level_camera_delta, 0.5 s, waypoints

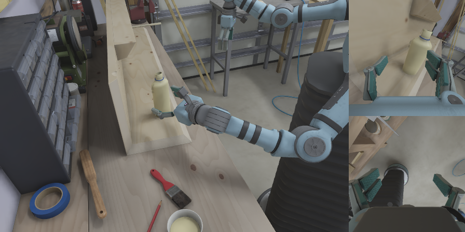R 225 509 1183, 0 100 0, 44 0 90, 120. L -59 491 702, -65 20 73, 68 -27 68, 91. Camera 1635, -4 62 78, 100 6 0

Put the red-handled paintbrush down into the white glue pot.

R500500500500500500501 L474527441529461452491
